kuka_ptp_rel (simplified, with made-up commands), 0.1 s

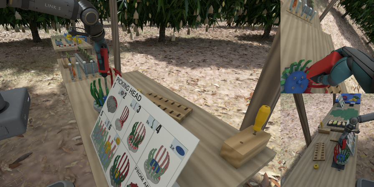R joints 66 38 75 96 -11 48 -45, 517 10 296, -2 0 -100, 67 75 -1, 35, tips 9 15 104, 20 62 105, 4 63 105. Torso joints 590. Base. Camera 327 -677 479, 44 77 -46, 87 -49 0

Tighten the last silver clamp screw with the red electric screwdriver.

PTP_REL {A1 0.26, A2 -2.04, A3 -0.81, A4 2.42, A5 0.61, A6 -3.41, A7 3.15}
GRIP(20.2)
